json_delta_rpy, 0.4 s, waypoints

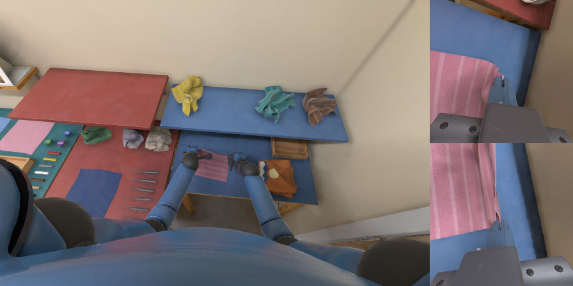R 541 -28 884, 63 37 -68, 74 -4 67, 2. L 560 180 870, 67 14 -73, 74 -4 67, 3. Base. Camera 97 7 1753, 51 6 -86, 11 -99 0

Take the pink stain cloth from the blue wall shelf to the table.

{"right": {"position": {"x": -27.6, "y": 4.0, "z": -5.0}, "rotation": {"roll": -0.3, "pitch": -2.4, "yaw": -1.8}, "grip": 0.00}, "left": {"position": {"x": -19.1, "y": 3.2, "z": -4.1}, "rotation": {"roll": -0.1, "pitch": -2.2, "yaw": -1.5}, "grip": 0.00}, "base": {"forward": 0.2, "left": 0.0, "turn_left": 0.0}}
